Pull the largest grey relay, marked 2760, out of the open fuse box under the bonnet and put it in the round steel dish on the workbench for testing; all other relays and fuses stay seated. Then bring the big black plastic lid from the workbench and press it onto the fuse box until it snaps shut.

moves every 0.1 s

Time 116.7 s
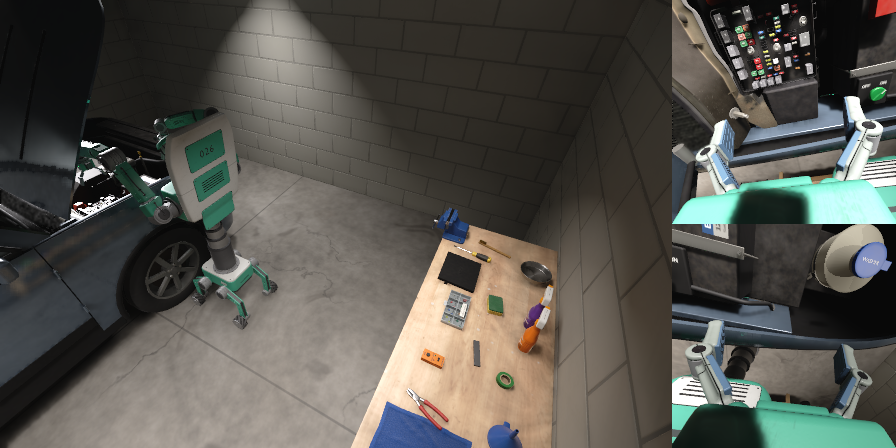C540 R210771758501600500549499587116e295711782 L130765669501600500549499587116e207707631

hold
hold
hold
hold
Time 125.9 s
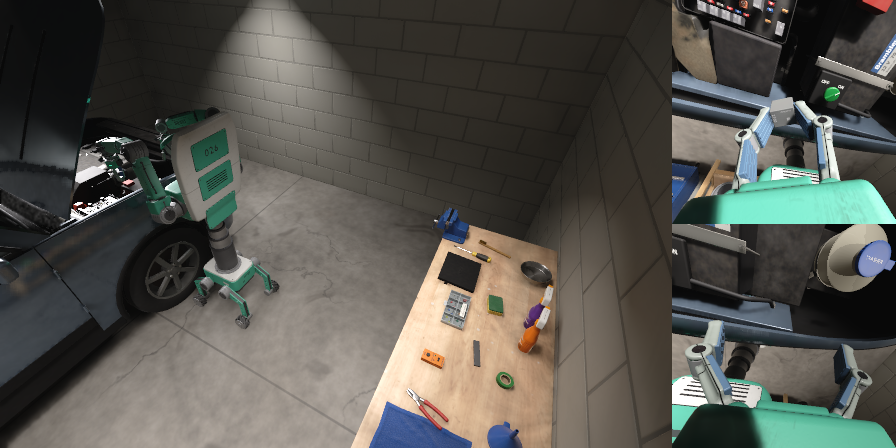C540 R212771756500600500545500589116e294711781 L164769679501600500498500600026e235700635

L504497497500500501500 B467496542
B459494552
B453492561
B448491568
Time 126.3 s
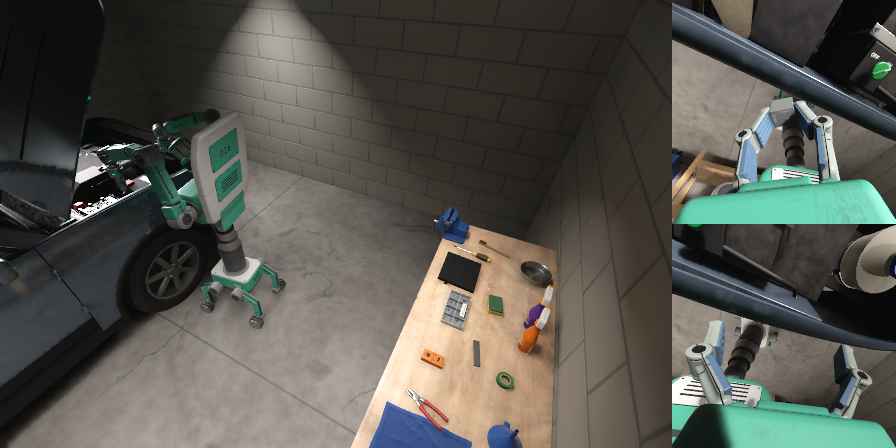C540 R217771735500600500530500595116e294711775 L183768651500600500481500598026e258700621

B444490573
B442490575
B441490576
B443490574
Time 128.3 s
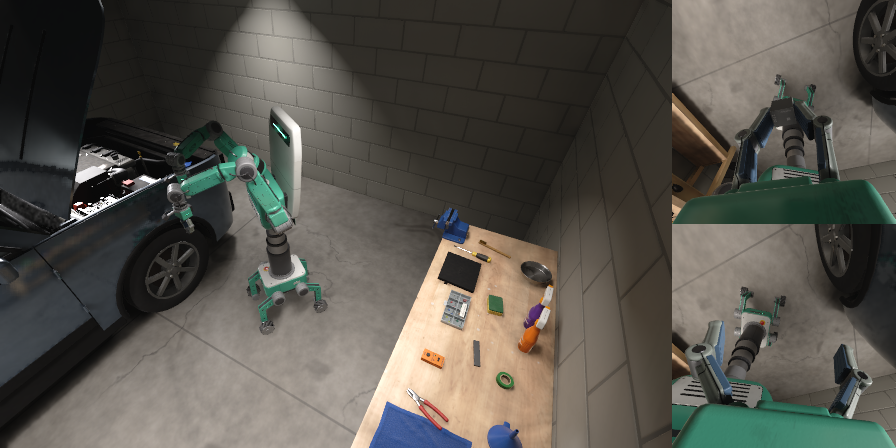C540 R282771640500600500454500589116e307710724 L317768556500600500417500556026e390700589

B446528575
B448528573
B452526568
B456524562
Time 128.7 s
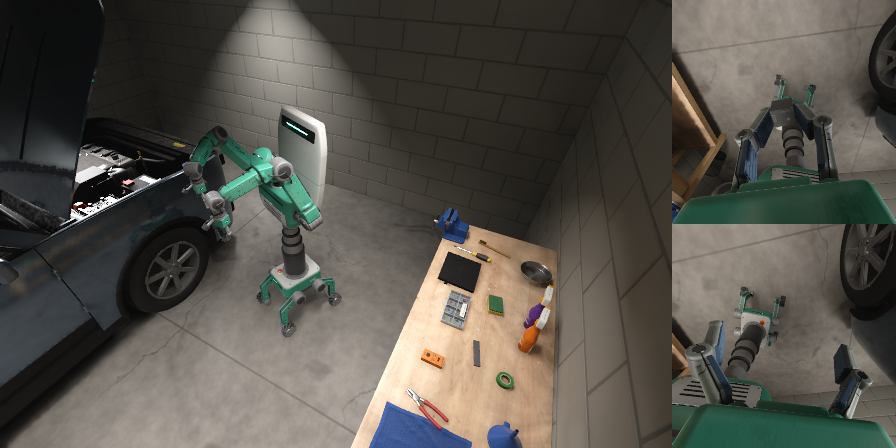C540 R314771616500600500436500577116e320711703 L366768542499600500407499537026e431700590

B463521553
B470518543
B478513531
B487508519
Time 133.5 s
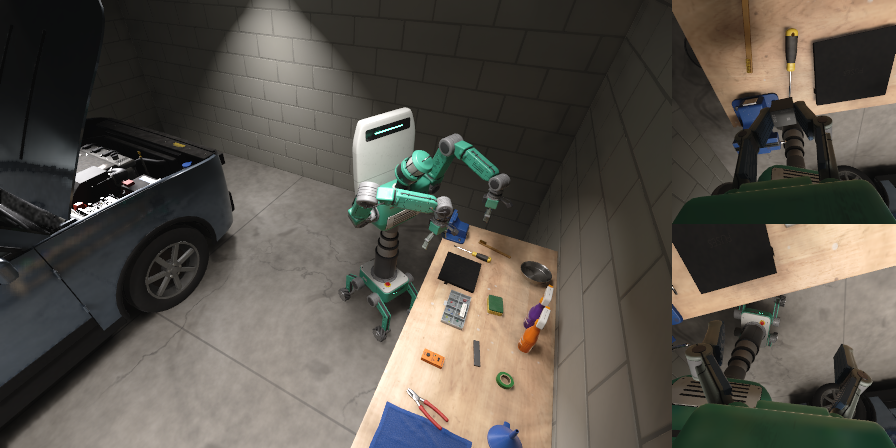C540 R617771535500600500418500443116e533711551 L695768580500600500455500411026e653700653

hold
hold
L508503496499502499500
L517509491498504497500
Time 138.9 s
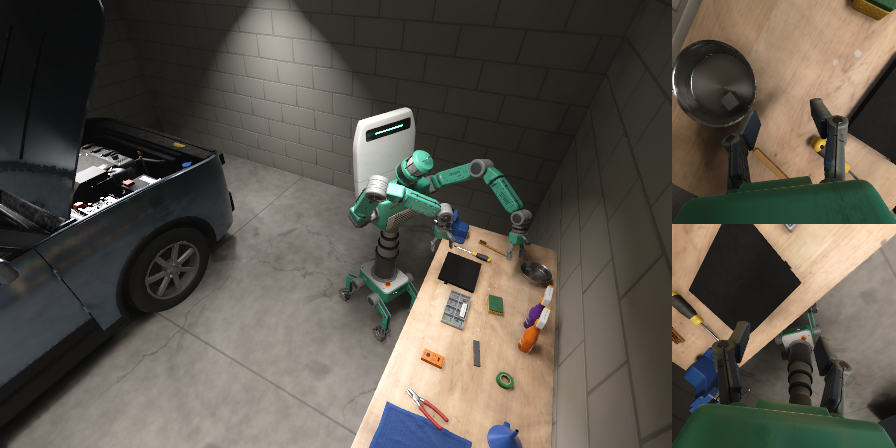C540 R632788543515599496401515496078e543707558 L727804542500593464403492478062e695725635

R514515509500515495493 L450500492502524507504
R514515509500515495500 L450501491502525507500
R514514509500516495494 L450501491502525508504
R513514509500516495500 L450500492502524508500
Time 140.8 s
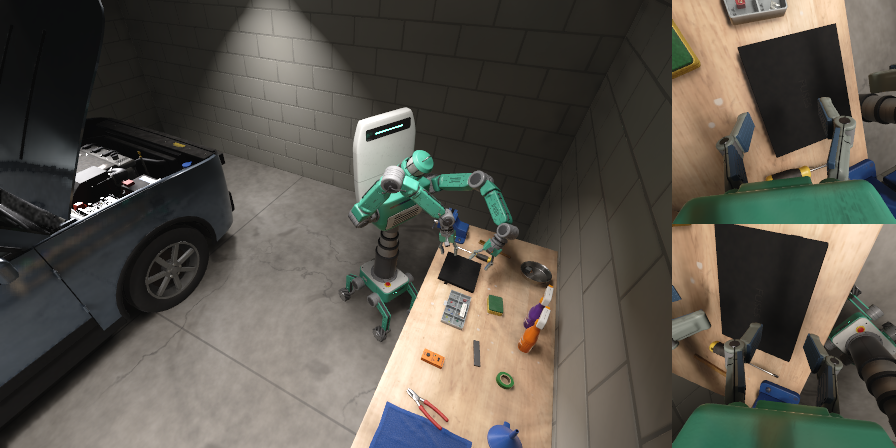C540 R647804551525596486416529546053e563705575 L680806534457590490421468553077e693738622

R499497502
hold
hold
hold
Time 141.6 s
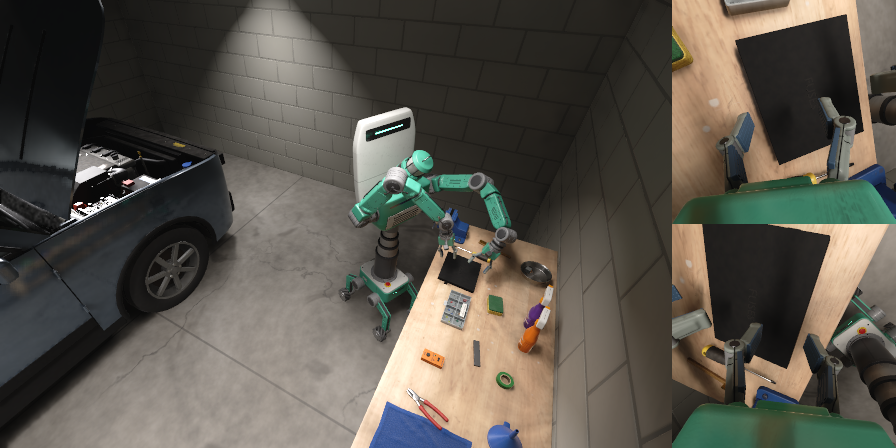C540 R647811551525596486416529546053e567707574 L680814533457590490421468553077e694741621

R500529500 L500528501
R500524500 L499523501
R500518501 L498518502
R500514501 L498514502
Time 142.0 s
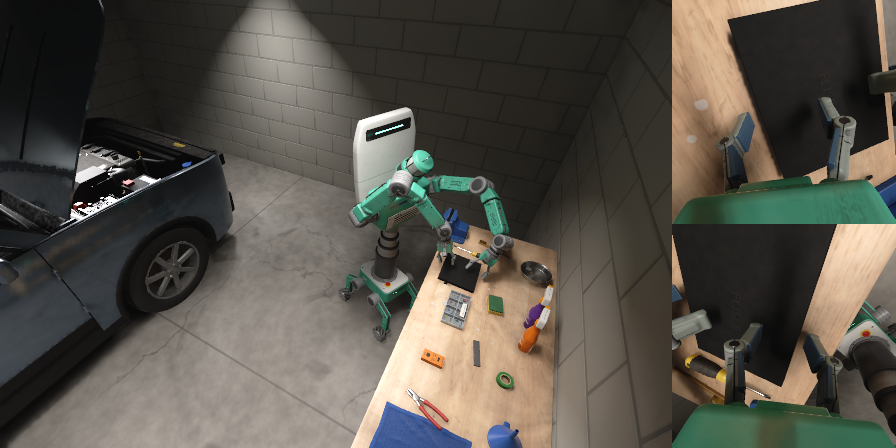C540 R647821550525596487416529547053e573711573 L680823534457590490422468553077e696746619

R502510499 L496509503
R503506498 L494505504
R505502497 L492500504
R506499496 L492498504
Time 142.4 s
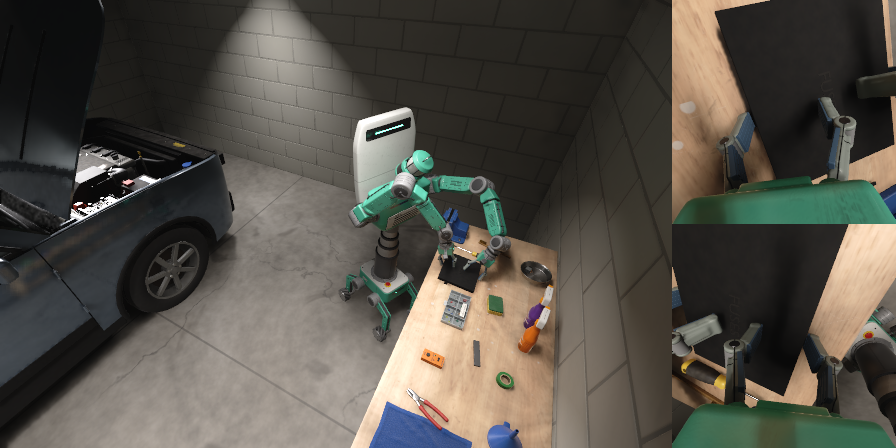C540 R650825549526596486416529547053e576713573 L678826535457590490421468553077e696745619

R505498497 L493498504
R504499498 L494498504500501500500
R504498498 L493499503
L493499503
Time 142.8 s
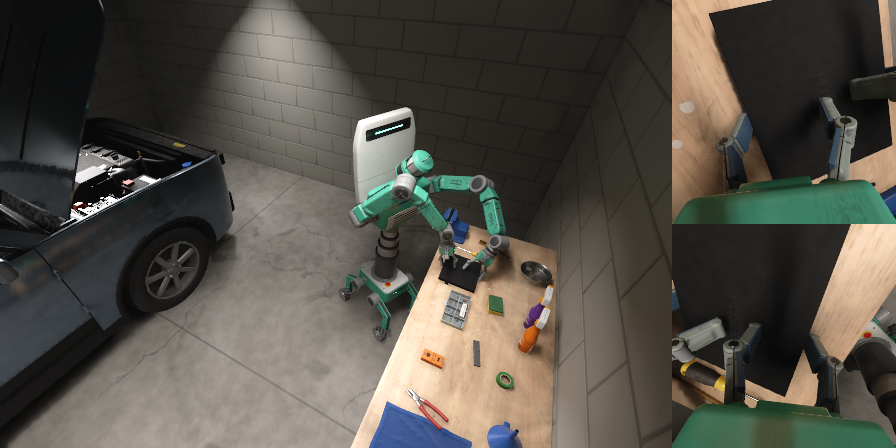C540 R650825549524596487416527547055e577714572 L678826535458590489421470553079e696744620

L493499503501501501497
L493499503
hold
hold
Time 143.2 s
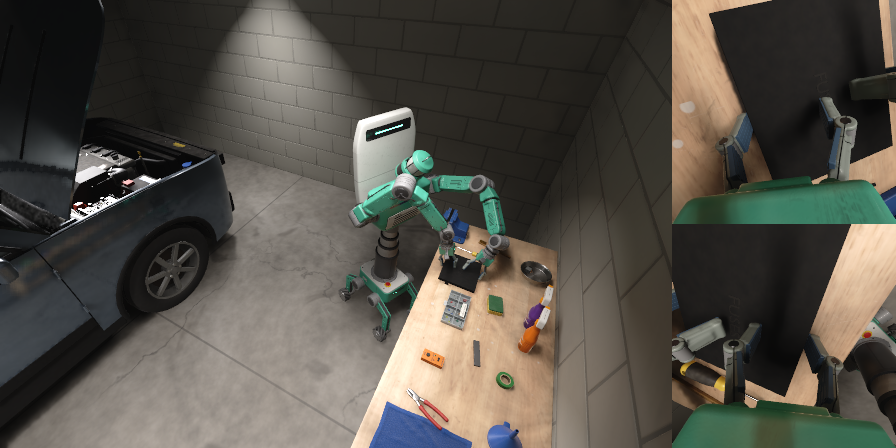C540 R650825549524596487416527547055e577714572 L678826535458590488421470553079e695744620

hold
hold
hold
Le505509498
Le514516501
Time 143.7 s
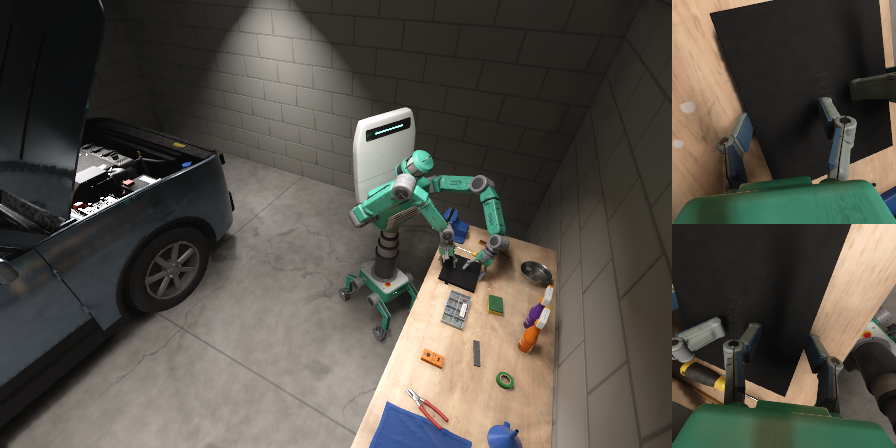C540 R650825549524596487416527547055e577714572 L678826535459590488421471553078e696744620

Le518520502
Le518521503
Le518524502
Le517526502
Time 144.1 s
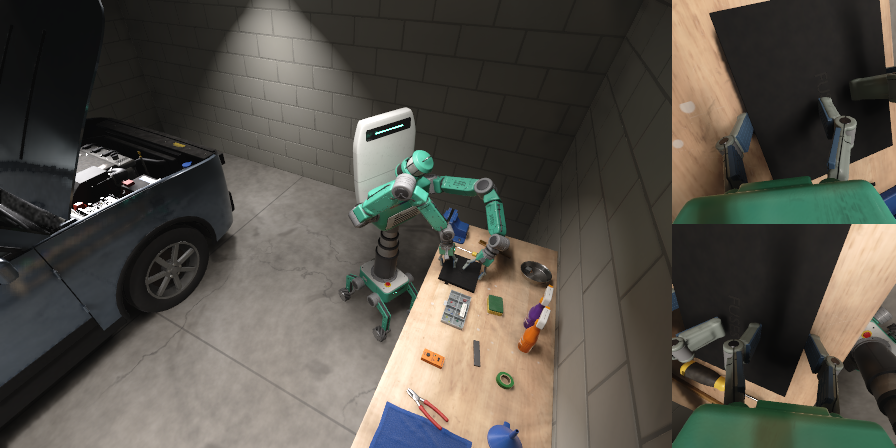C540 R650825549524596487416527547055e577714572 L678826535459590489421471553078e704751623

Le516527502
Le515528502
R504496497 L493498503e510523500
R503492498 L493494503e504512499
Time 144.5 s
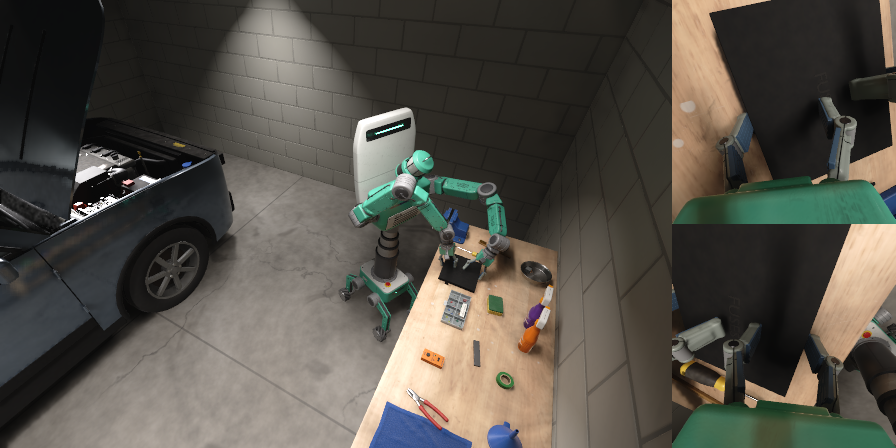C540 R650825549524596487416527547055e577714572 L678826535459590489421471553078e710760624

R503486498 L492488503501500502500
R502480497499498498500 L492482504501499502500
R501477494499493498500e484498483 L493480506501494502500
R500477489499483498500e476502468 L494479510501484502500
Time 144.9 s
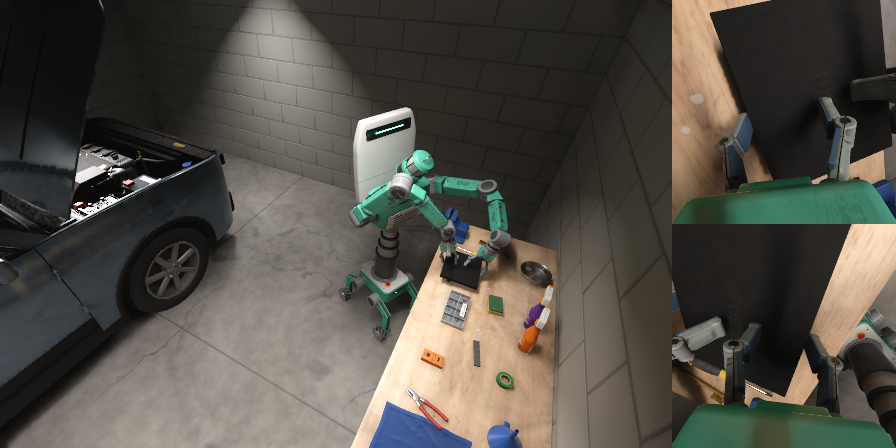C540 R649817548524596489412527539055e572712569 L678819536460590485416470546078e711757626

R499481485500476497500 L495482513501477502500
R500487484500473497500 L494488514500475502500
R502492483499473497500 L492494514500474502500
R504496484499473497500 L491496514501474502500e498477516
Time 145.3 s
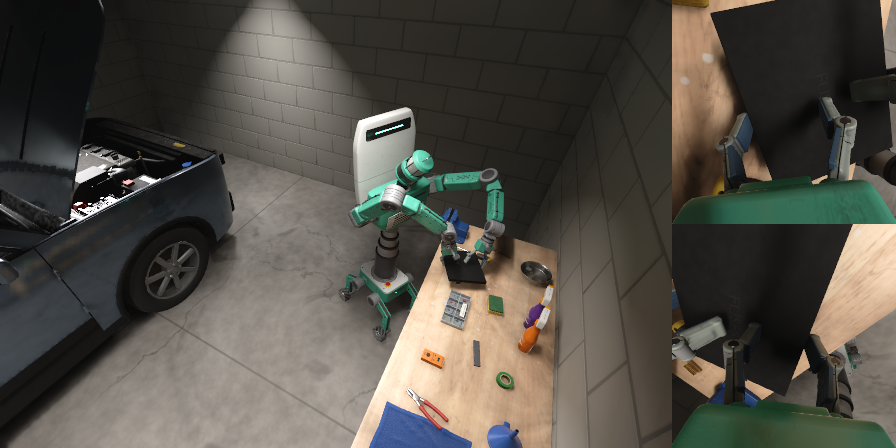C540 R648814541527596500404527502055e562716552 L679815542468590470405470510078e714745637

R505497485500473497500 L490497513501475502500e493476512
R507497486500473497500 L489498512500474502500e486472508
R508497487500474497500 L487498511500474501500e478469505
R509497489500474497500 L486497510500475501500e470467500
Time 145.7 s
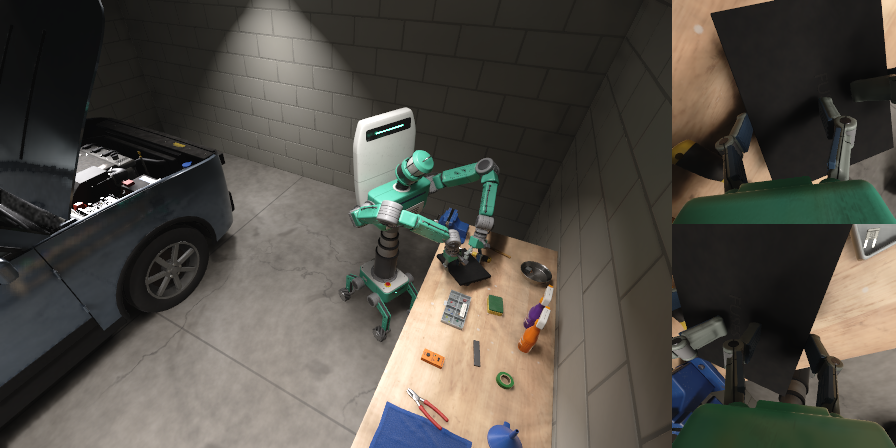C540 R649814534525596511410527464055e557727538 L677816547483590460409470472078e707731642

R511497490501473497500 L485497509499475502500
R512497491501473497500 L485496508499474502500
R513501493501473497500 L484500507499474502500
R514506495500473497500 L484505505499475501500
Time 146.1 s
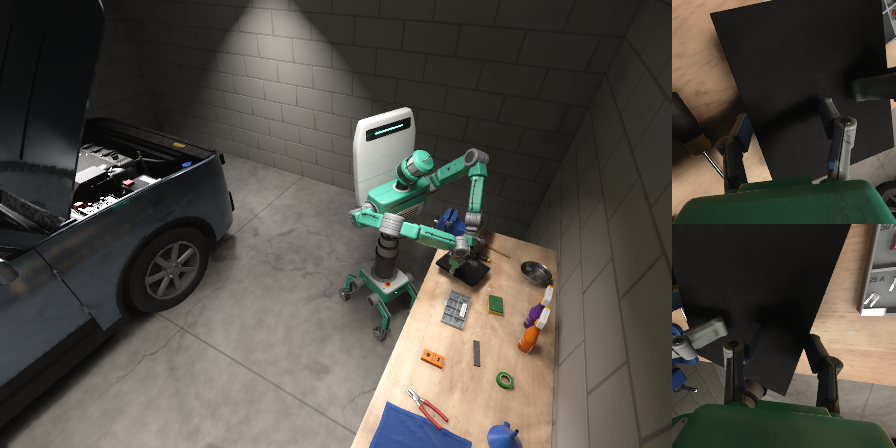C540 R652814528519596520432528432055e560738531 L674817552499590457427470438078e686715641

R515512497501475498500e521533491 L485511503499476501500
R513516499501479498500 L487514501498480501500
R510516502501485498500 L490513499498487501500
R507513506 L493510498498494501500
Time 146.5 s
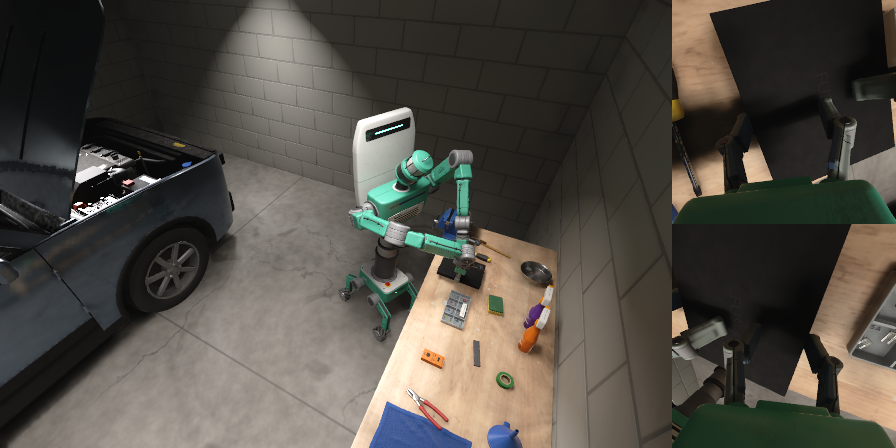C540 R656821525513596524452528417055e567749528 L670823553511590458445470422078e663711634

R505509508501498498500 L496508497
R504507508 L497506496
R502504506 L498503497
R500500503 L499500501
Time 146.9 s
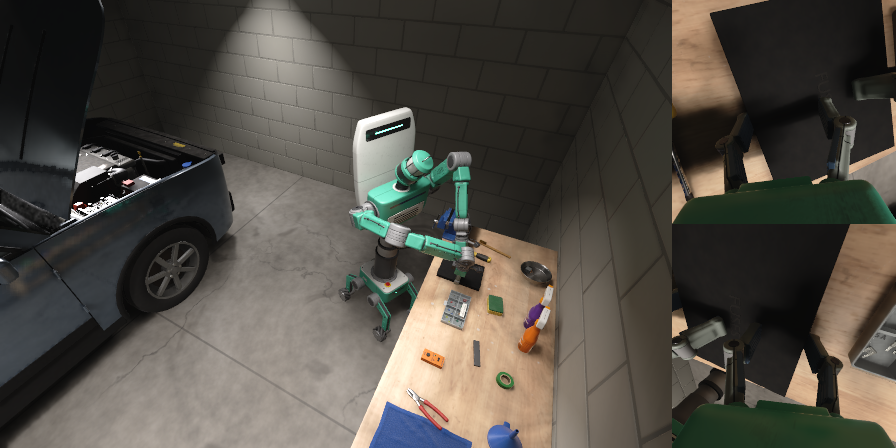C540 R656825525513596524453528416054e568751528 L670827554511590458447470421077e660713631

R498498499 L501499505
R496498495 L503499508
R496495494 L504496508
R498490497 L503491505
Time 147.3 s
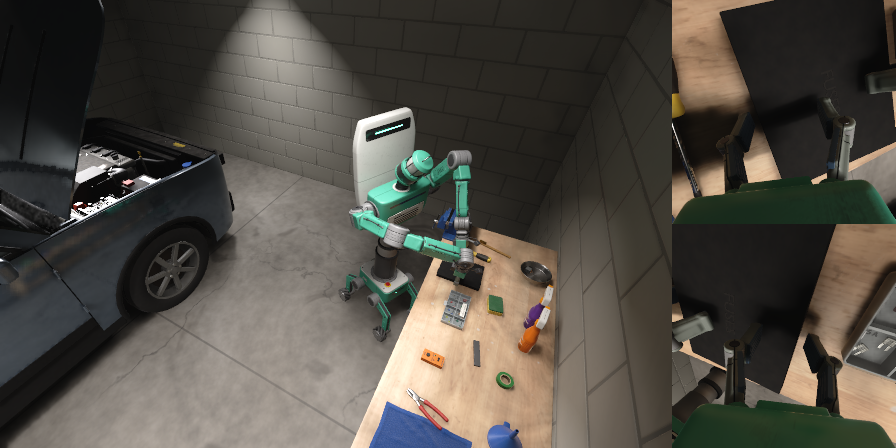C540 R655824523514596525453529416053e566751527 L671826556510590457446468422076e661711633

R499484501 L502485502
R497478502500501500500 L501479501500501500500
R494477503499506498500 L503478498500506499505
R489481505497515494500e474482499 L506482495499514497500e538504512
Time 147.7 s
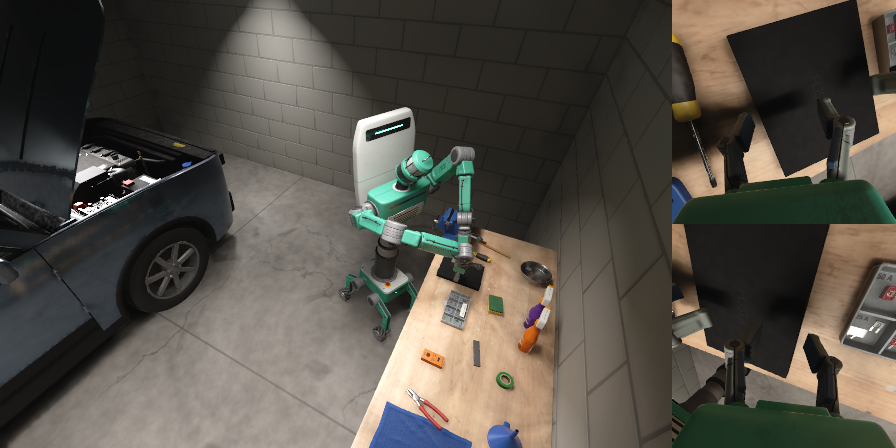C540 R653816523519596523448529419053e563746528 L673818555508589456441469426076e666709639

R486487508496521492500e466477500 L507487492499521497510e549510510
R484489510496523492500e468473505 L509489490499523496500e551515508
R485490511496523492500 L509491489498523496513
R486494513495523493500 L507495489497523497500
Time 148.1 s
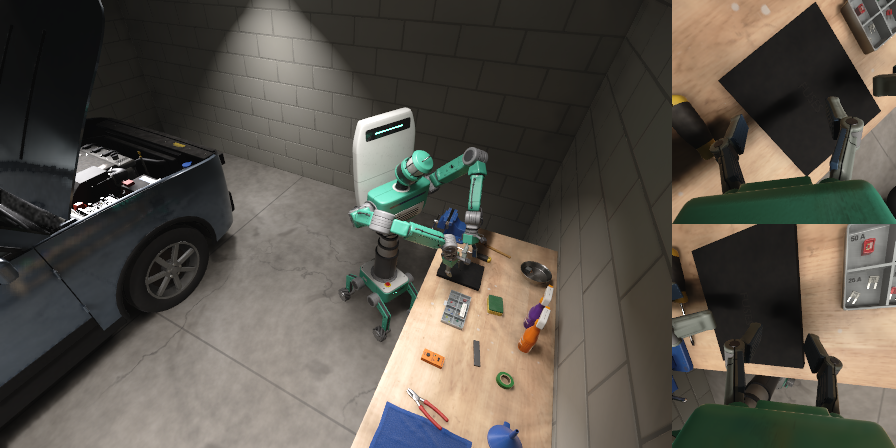C540 R646812527536593507428533439053e549734530 L676814550498588453417472451090e686714643

R488496515494523493500 L506496488497523497505
R490496516493523494503 L506496488497523496500
R490495517493523494503 L505496487497523496504
R491496518492523495500 L503496487497524497500
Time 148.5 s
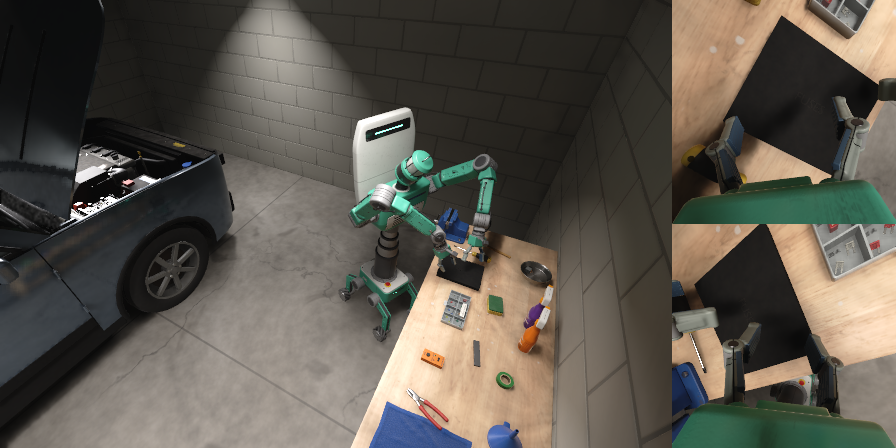C540 R642811534543589484414535463056e550714550 L678813544486587453404476484099e703726644

R494496518492523496500 L502496487497524497505
R496496519492523496500 L501496486496523498500
R497497515493519497500e535493573 L500496488497518498500
Re514500525 L499497495498510499500
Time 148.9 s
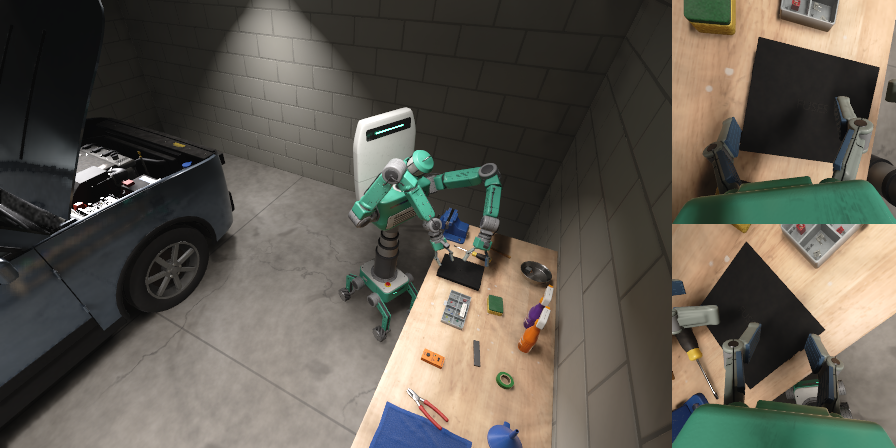C540 R641810541540584463408537485056e567703588 L680812539475586455403478512104e713739641

R498499501e498501488 L497498498
Re491502473
R497500500e489503467
R498499501500501500500e487506462
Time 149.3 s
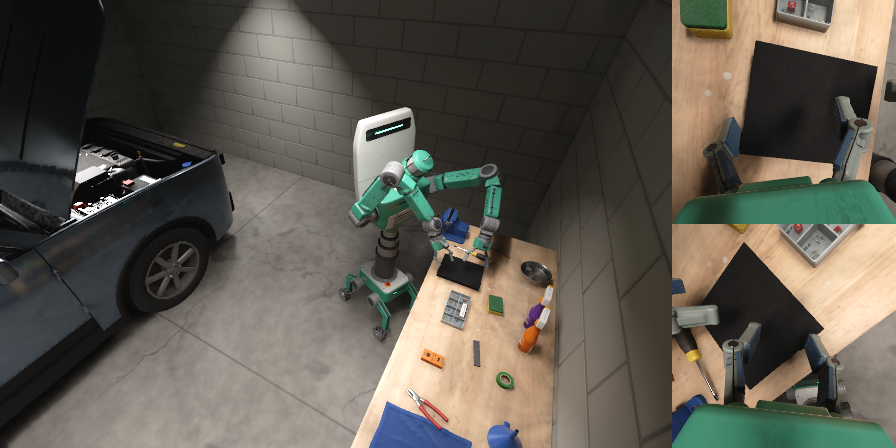C540 R640810541539584462408537486056e563703581 L679812539474585455404478515104e714740641

Re485509457
Re484513453
Re484517450
Re484522450
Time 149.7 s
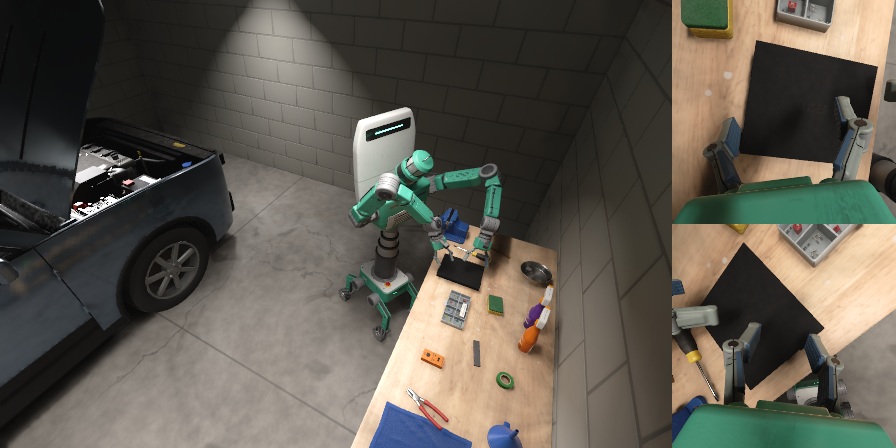C540 R640810541539584461408537487056e556708562 L679812539474585455404478515104e714740642

R499499502499502499500e491520463 L498499498500503499504
R499498509495511498500e511506497 L497497492499512499500
R501497517492520498500 L496495488497520499509
R504496521491523499500 L497496488496522498500
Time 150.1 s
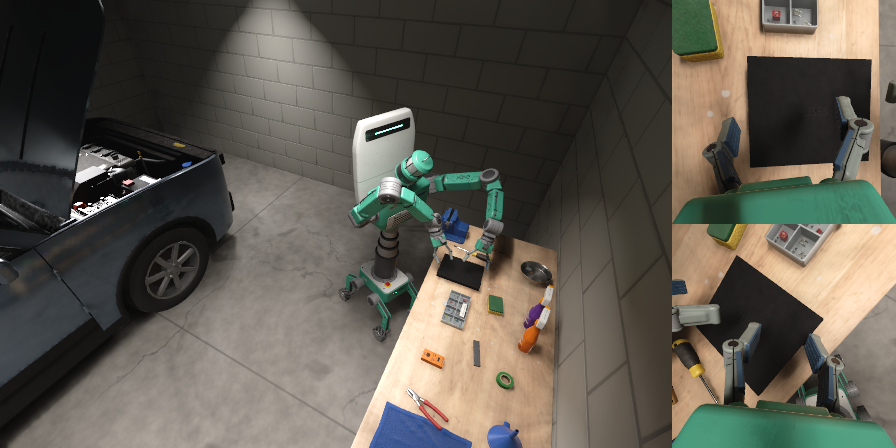C540 R640810544534580451408538499056e559710560 L678811535468585458407480532105e715746639

R505496520491521500500 L496496488496521498511
R503497515493517500500 L495497490497518499500
R502498510496512500500 L495498493498512500500
R500499504498506500500 L496498496499506500500
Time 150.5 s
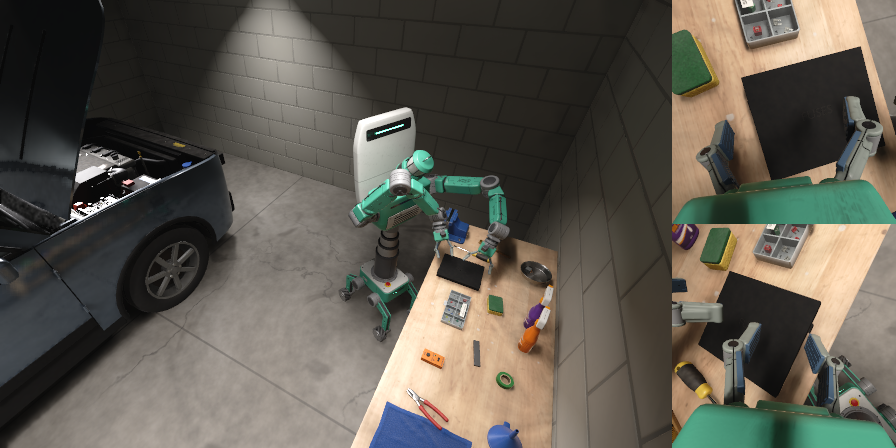C540 R643809551519574436410539519056e572709574 L677811531459584464418483555116e715754633

R498499501
hold
hold
hold
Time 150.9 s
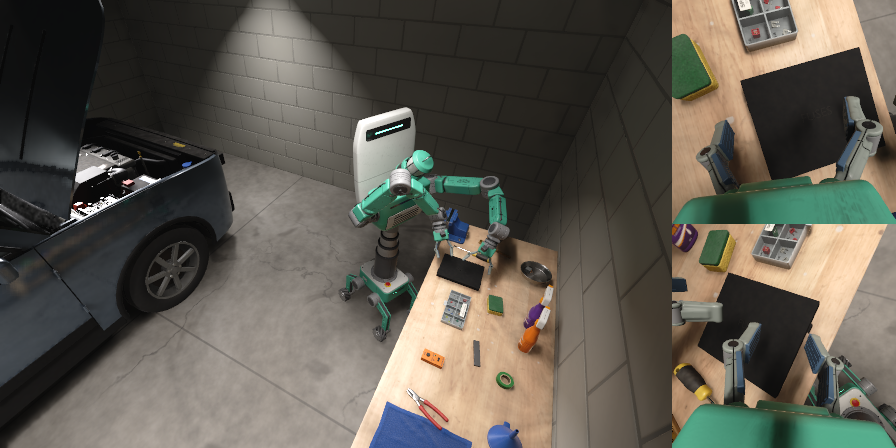C540 R642809551518574435410539520056e573710575 L676811530458584465419484557116e715754632

Re501503494
Re500508481
Re499514466 L499498500
Re498520458 Le501505499
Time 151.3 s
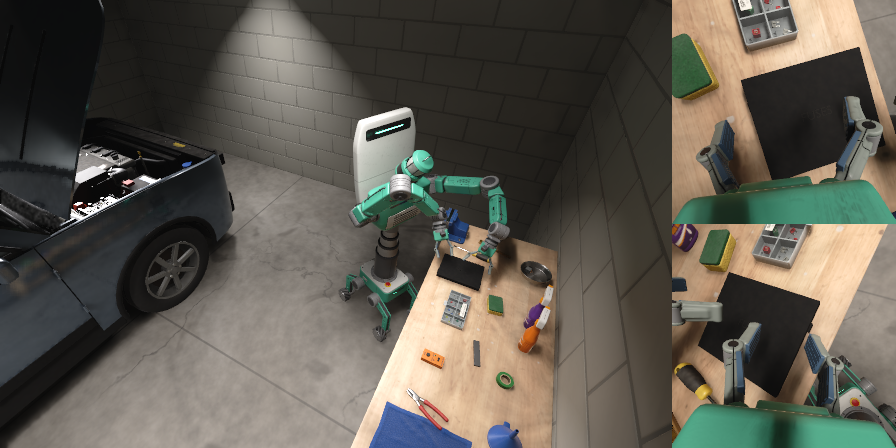C540 R642809551518574435410539520056e572712568 L677810530458584465419484557116e715754632

Re498525457
R499499500e499528459
Re500529462
Re501532464
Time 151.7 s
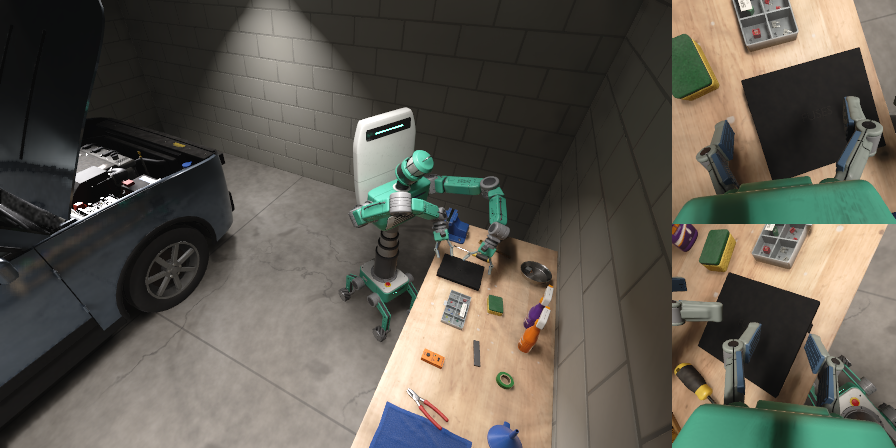C540 R642809551518574435410539520056e571723550 L677810530458584465419484557116e715755632

Re501535466
Re502537469
Re502538472
R499501500e503534478 L499501501
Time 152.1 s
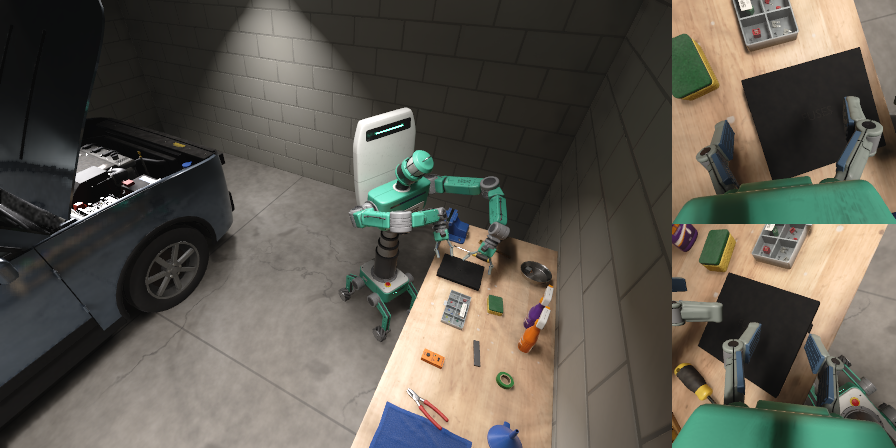C540 R642809551518574435410539521056e571738537 L677810530458584465419484557116e715755632

R499508500e505523488 L499508500
R500515500e507515495 L500515500500499499500
R501523500e509514498 L501523500
R500526499e509515498 L500525500
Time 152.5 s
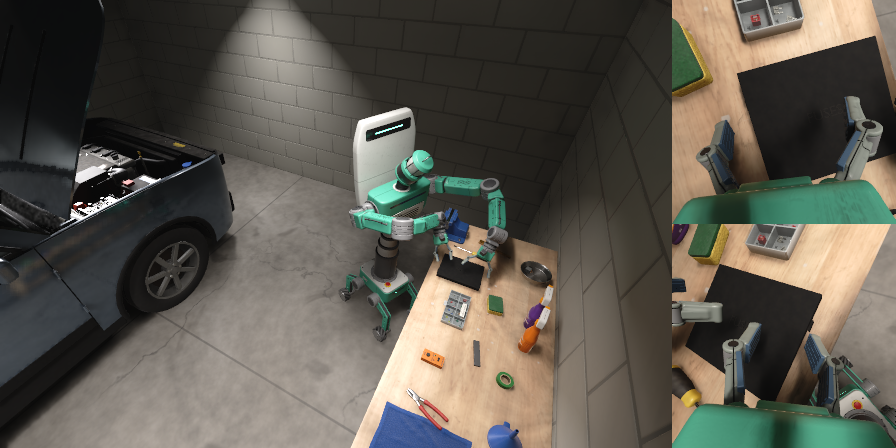C540 R643817550517574435410539521056e574746534 L677819530459584465419484556116e716758631

R500521500e507513498 L499520500
R500515500e505510498 L498513501
R500511500e505509499 L497511502
R501509499 L496509502
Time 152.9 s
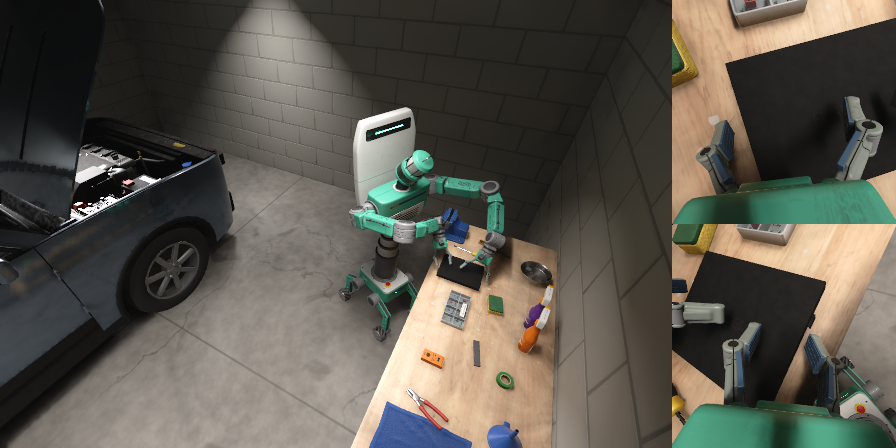C540 R644824550517574435410539520056e576751533 L677826530459584465419484556116e716761631

R504504497 L494504503
R505500497 L492499504
R504498498 L493497504
R502498499 L495498503
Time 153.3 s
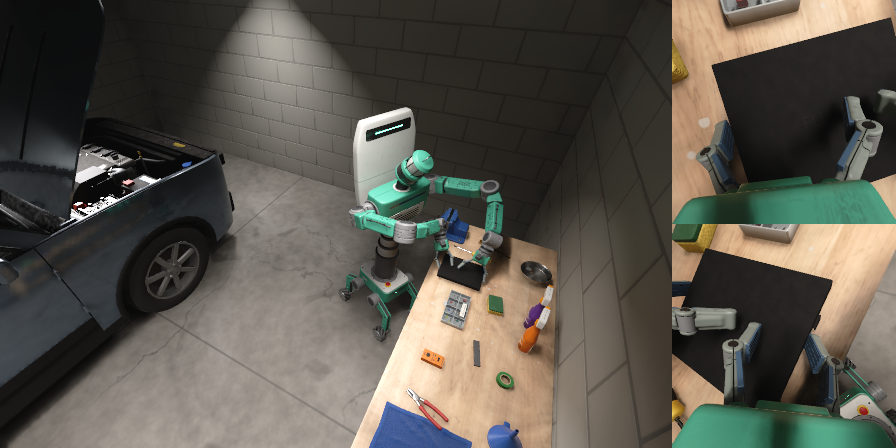C540 R646825549517574435410539520056e577752533 L675826531459584464419484556116e716761631

R501499499
hold
hold
R501499499
R502499498 L495499502
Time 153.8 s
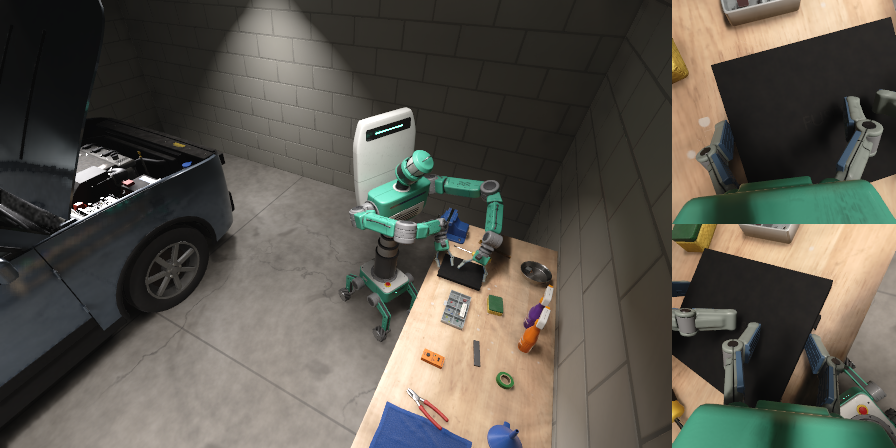C540 R646825549517574435410538521057e578752533 L675826531460584464419485556116e716760631

R504499497 L493499503
R504499497 L492499503
R504499497 L492499503
L491499503
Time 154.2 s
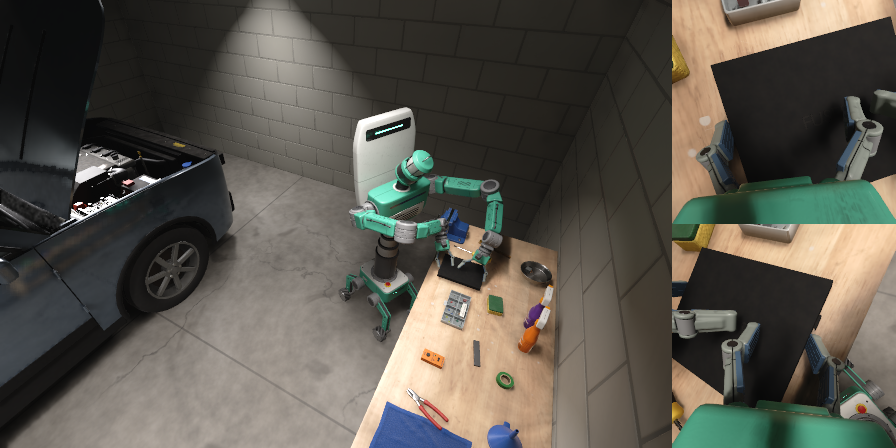C540 R646825549516575436410537521058e578752534 L675826532460584464418485556116e716760631

R504499497
L491500503
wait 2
R504494497 L491495503
R504489497 L491490503
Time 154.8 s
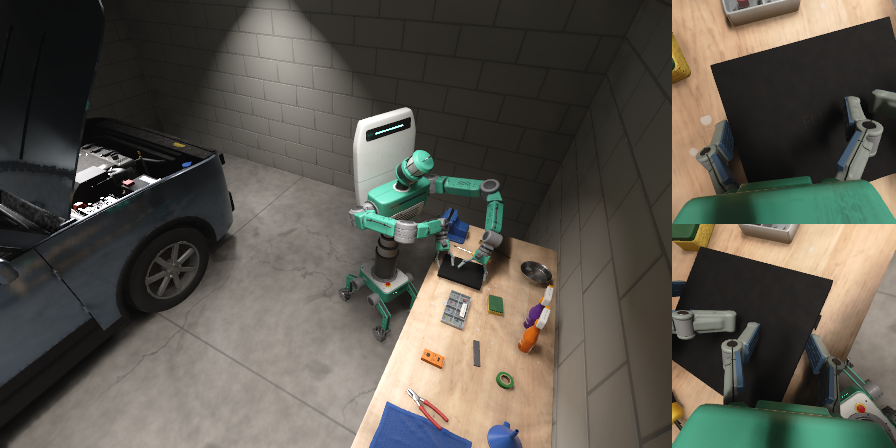C540 R646824548515575436410537521058e578751534 L675825532460584464418485556116e716759632

R504482497 L490484503
R503477498 L490480503
R503474498e493491500 L490478503
R503473497499497497500e489492497 L491476504501498501500
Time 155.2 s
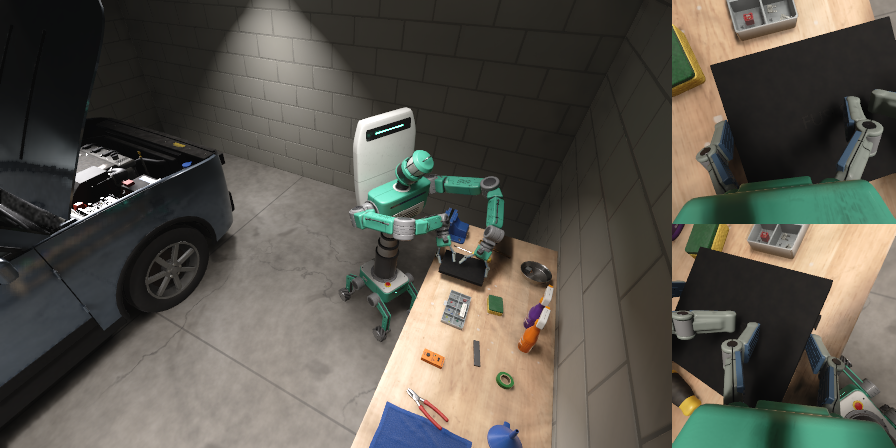C540 R646816549516575436410537521058e576747534 L675817532461584463418486555116e716755633

R500468492502489494500e469490487 L492468508503490498500
R496461488504480490500e447490477 L491460512506482494500
R494458487505477488500e438496475 L488454513507478493500
R495458486506476489500e438503478 L488454513507478493500
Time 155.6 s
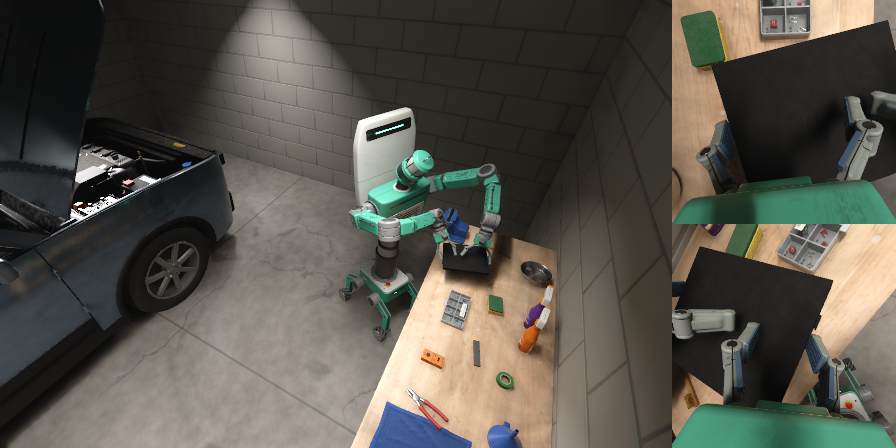C540 R643801544539577449411545500058e557743527 L675799536479590461405491529116e709738637

R499459486506475489500e441509481 L489456513507477493500
R502459487506475489500e446514484 L489456513507477493500
R503459488506476488500e453518487 L488455513507477493500
R504459489505476488500e461519490 L488455512507477493500
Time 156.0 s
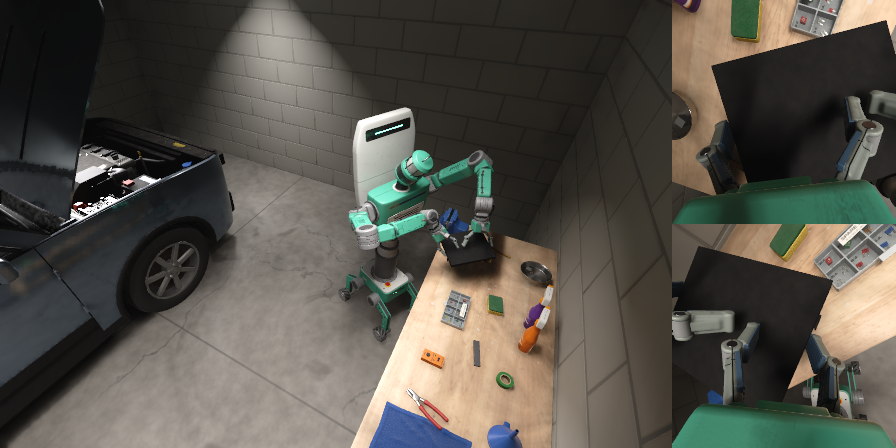C540 R642786538562574474422557475058e532747520 L674780541503594467400502495116e693720641

R506459489506476488500e470520492 L488455511506477493500
R508459490506476488500e480523492 L488456511506477493500
R510459492506476488500 L487456510506477493500
R511460493506476488500 L487457509506477493500
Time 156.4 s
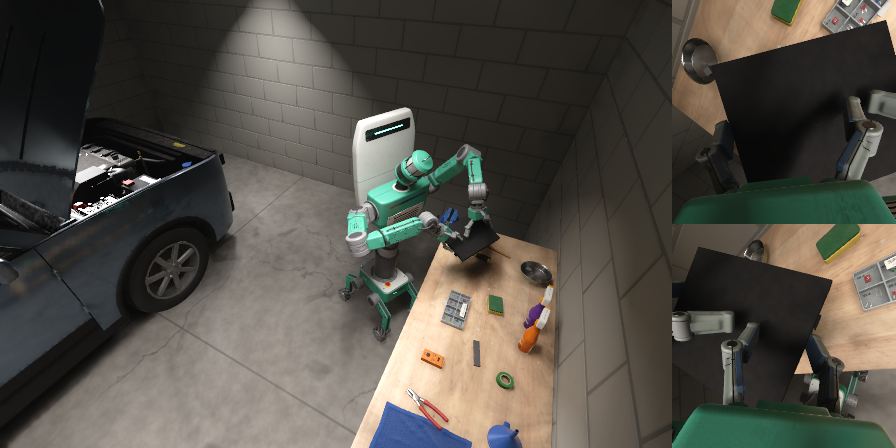C540 R643771533574567505441569457058e522755518 L671761546525595480409516462116e675710641

R510466496505480489500 L488466507504481495500e467500484
R509473500504486491500 L490477505503487497500e479504485
R508483504503492494500 L494489503502493499500
R507490506
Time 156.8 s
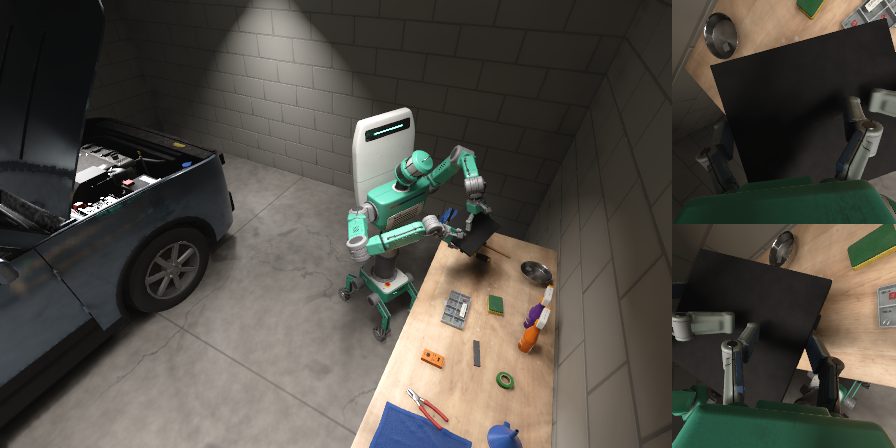C540 R644764530577560521455574451058e524760516 L670751548532594490418522448116e665709638

R505493507
hold
hold
B500500499
B497494492
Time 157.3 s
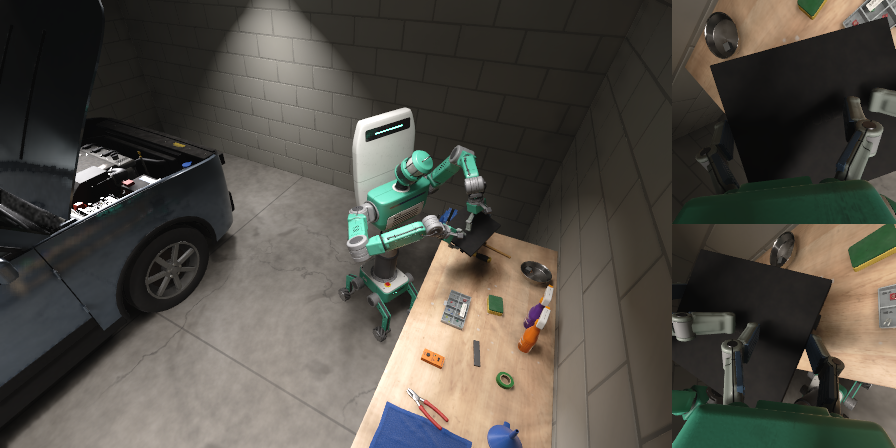C540 R644764530577560521455575451058e524760516 L670751548532594490418523448116e665709638

B491484478
B483472462
B477462449
B473455439
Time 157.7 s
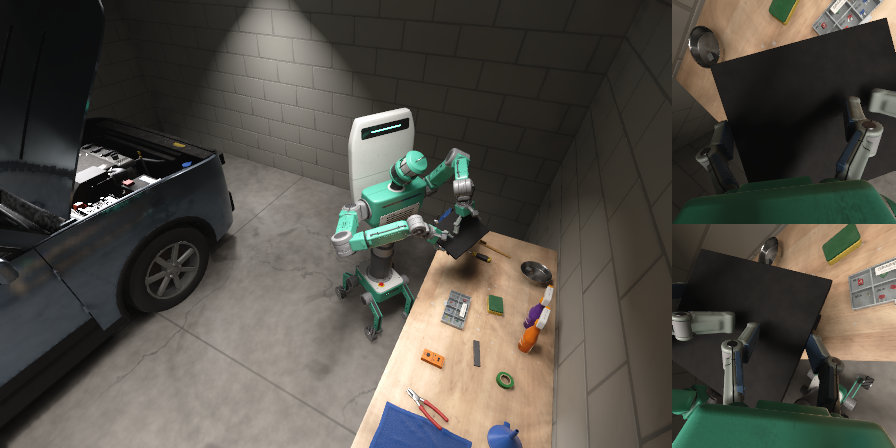C540 R621763525578561512449574456058e497761523 L649752540530594486413521456116e650710628

B471452433
B469452431
B470454433
B473459439
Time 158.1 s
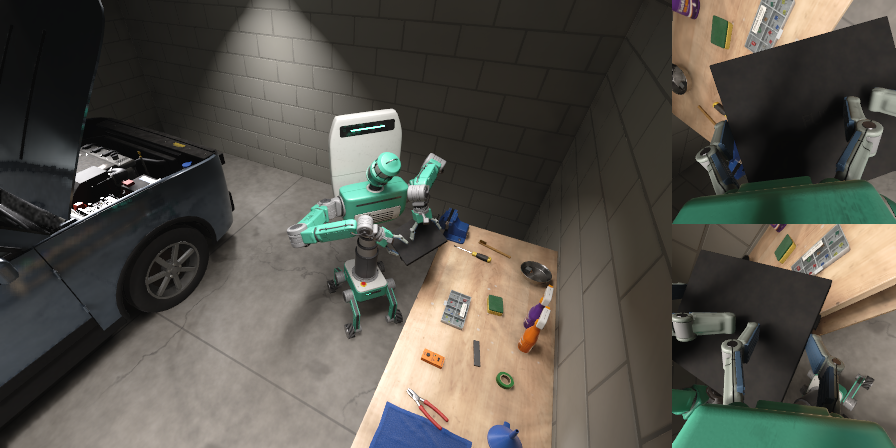C540 R566764519580560496442575467058e448761543 L596751528528594480406523475116e620710615

B478466449
B484475463
B491485478
B497493489
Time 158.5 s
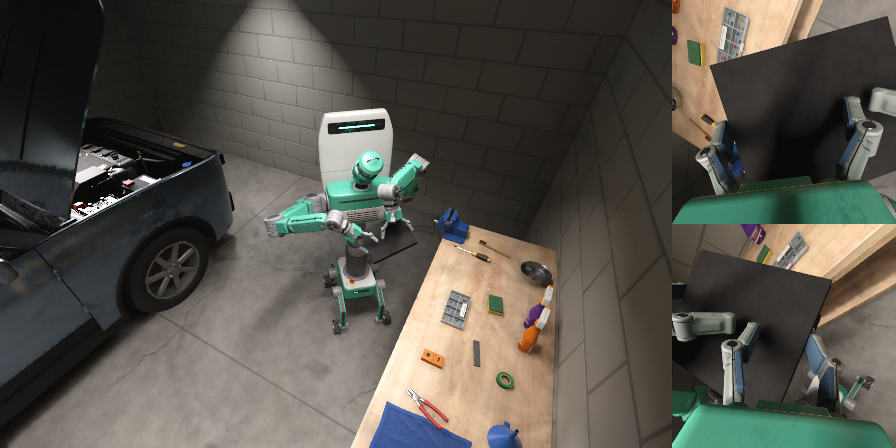C540 R537763522579560487439575474058e424760559 L567751528526594477404523487116e603709612

B499490487
B498478474
B497463459
B495450446
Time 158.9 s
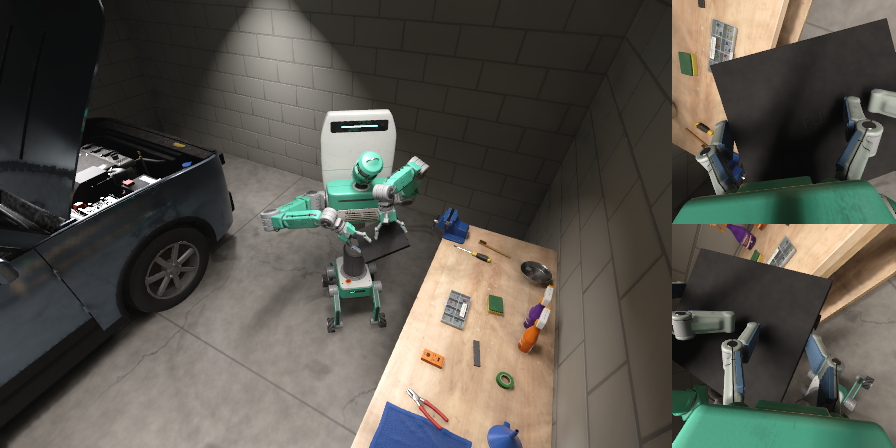C540 R525763522576562480435573479058e408760568 L556752525521594475402521494116e591709606

B493443437
B492441433
B493443432
B493448435
